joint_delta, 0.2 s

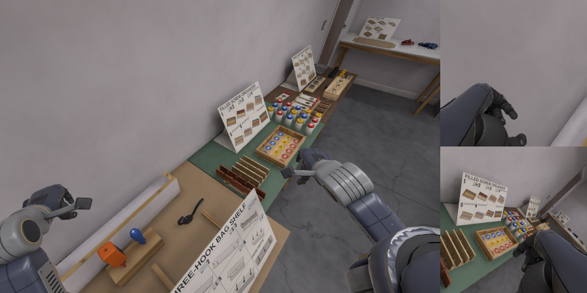R joints 100 48 -95 130 18 -73 42, 425 -343 1219, 25 -9 -96, 91 -33 27, 42, tips 15 8 125, 15 86 126, 6 44 74, -10 40 66, -21 39 59. L joints 42 7 -19 127 4 -82 -1, 435 342 1214, 24 9 -97, -91 -33 -26, 14, tips 15 -27 124, 15 -68 126, 6 -44 74, -10 -40 66, -22 -39 59. Torso joints 842. Base. Camera 111 -16 1706, 69 -14 -71, -20 -98 0

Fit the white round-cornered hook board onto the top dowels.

R496500502497500500501499t500501500i500500500m500500499r500500500l500500501 L499502499497499500502499t500500500i499500500m500501499r500500500l500500499 B506495524
